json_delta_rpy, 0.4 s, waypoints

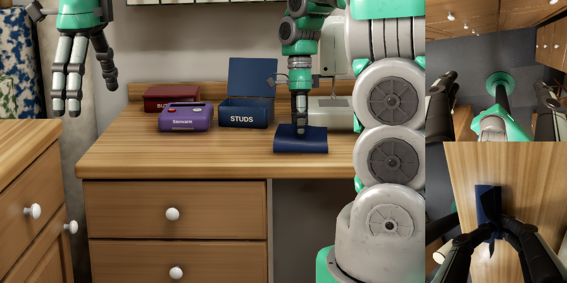R 757 -94 47, -22 13 -97, 84 -48 -25, 0, tips 0 -7 147, 12 6 148, -12 5 147. L 335 536 310, 0 0 -100, 75 -67 0, 126, tips 0 75 145, 12 -74 147, -12 -74 147. Camera -598 789 530, 86 -41 -30, -44 -90 -4

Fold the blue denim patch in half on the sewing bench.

{"right": {"position": {"x": 6.6, "y": -4.1, "z": -19.4}, "rotation": {"roll": 0.7, "pitch": 0.9, "yaw": 0.1}, "grip": 0.08, "thumb": {"thumb_x": 0.0, "thumb_y": -12.0, "thumb_z": -1.1}, "index": {"index_x": 0.0, "index_y": 11.0, "index_z": -1.1}, "middle": {"middle_x": 0.0, "middle_y": 13.0, "middle_z": 0.0}}, "left": {"position": {"x": 0.2, "y": -0.2, "z": 0.0}}}
